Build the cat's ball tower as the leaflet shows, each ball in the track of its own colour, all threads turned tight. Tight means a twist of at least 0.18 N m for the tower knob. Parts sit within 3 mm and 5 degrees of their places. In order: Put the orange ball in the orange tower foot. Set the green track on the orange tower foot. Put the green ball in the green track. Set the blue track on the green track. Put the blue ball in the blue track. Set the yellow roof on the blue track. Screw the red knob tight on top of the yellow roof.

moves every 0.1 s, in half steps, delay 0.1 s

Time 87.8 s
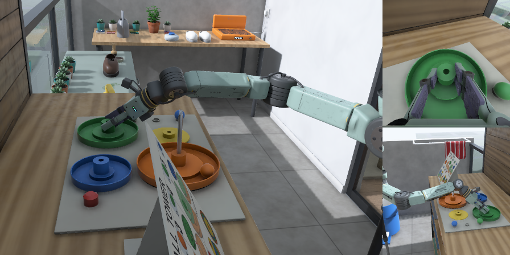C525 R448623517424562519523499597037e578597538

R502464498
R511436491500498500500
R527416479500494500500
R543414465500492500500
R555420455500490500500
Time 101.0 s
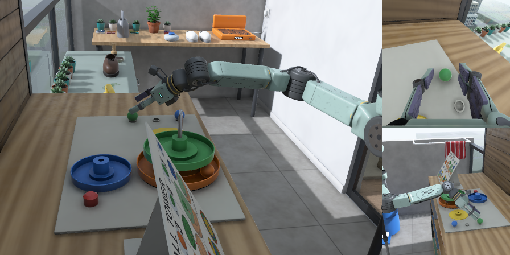C525 R465620544426559531529487595056e596596551

R485534508
R487526506
R494514503
hold
hold
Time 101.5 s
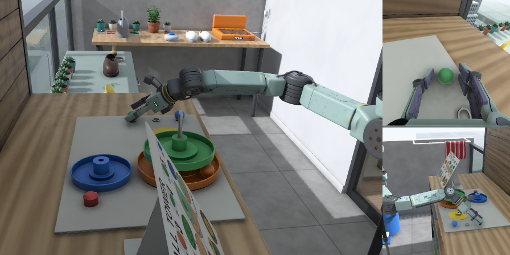C525 R462626545426559531529487595056e595598550

hold
hold
R500500500500500500473
hold
hold
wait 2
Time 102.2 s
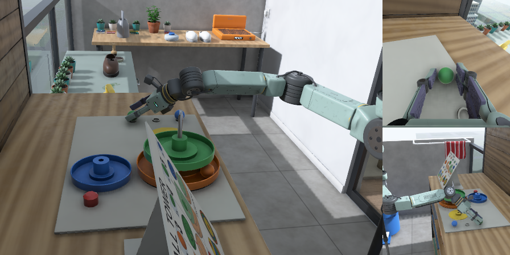C525 R462626545425559531529487595036e595598550

hold
hold
R500500500500500500492
R500486498
R503464496
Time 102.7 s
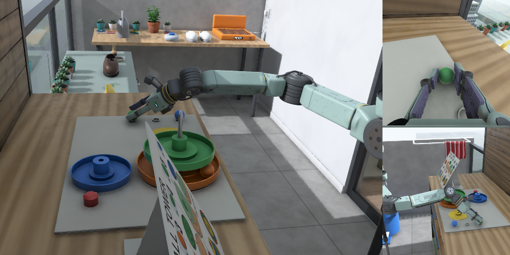C525 R462625545425559531529487595034e595597550

R515446482500496500500
R536438460500488498500
R552444440501482496500
R564462430501480496500
R569474421499478496500
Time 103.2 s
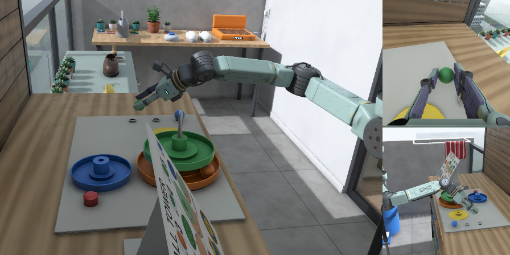C525 R473611533423560523518486597034e602590553

R572478419499476494500
R572478419499476494500
R574480417499476494500
R574480417499476494500
R572478419499476494500
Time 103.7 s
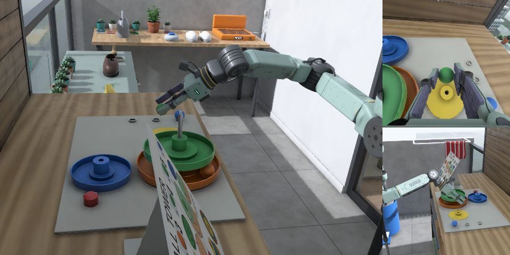C525 R492605511423563506496486599034e613587556

R572478419499476496500
R572480419499476496500
R571480421499478494500
R572478417499478494500
R570482419501476494500
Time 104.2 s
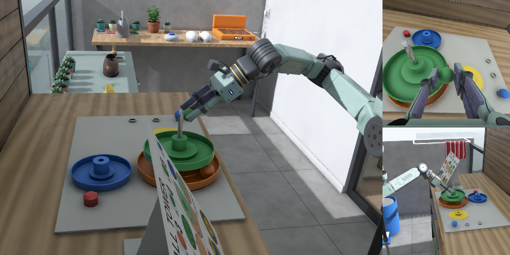C525 R512599489426566490475487596034e618583557

R565492422501476494500
R546508440499482496500e502496500
R519528462498490498500
R502532484
hold
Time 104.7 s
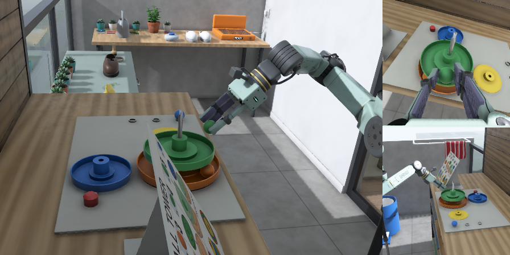C525 R522602476430568481462487592034e618583557

R500504500
R500500500
hold
hold
R496516499
R492532497
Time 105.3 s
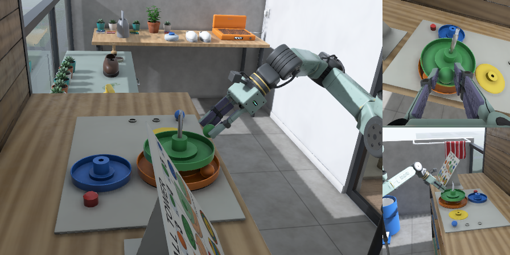C525 R521604476430569481462488592034e618584557

R490536497
R492532497
R494526497
R496520497
R498512500
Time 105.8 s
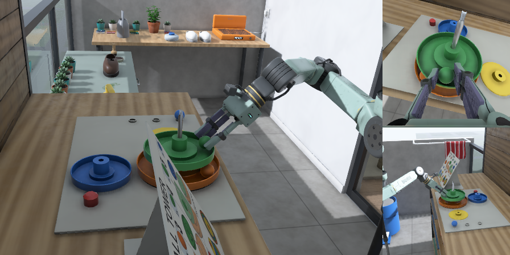C525 R519612475430568480462488592034e616588558

hold
hold
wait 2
R500500500500500500510
R500500500500500500509
hold
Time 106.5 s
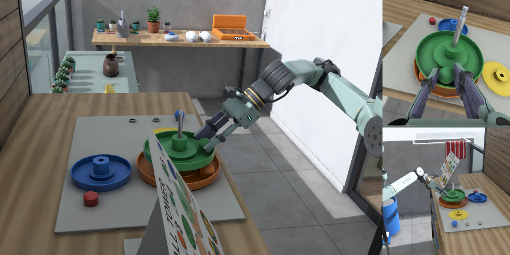C525 R519613475430568480462488592036e616588558

hold
R504490501
R510470503500498500500
R503446504498496500500
R490426503498490500500
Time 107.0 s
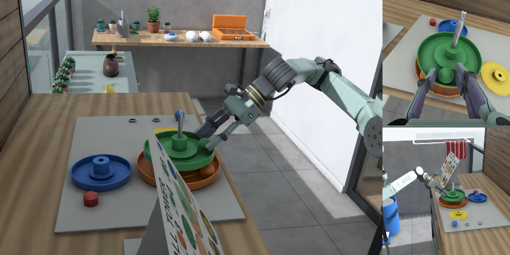C525 R520608476430568480462488592043e617586558

R466420499496484499500
R440428496496478499500
R422440494494476499500
R415448490494474501500
R411456490494472501500
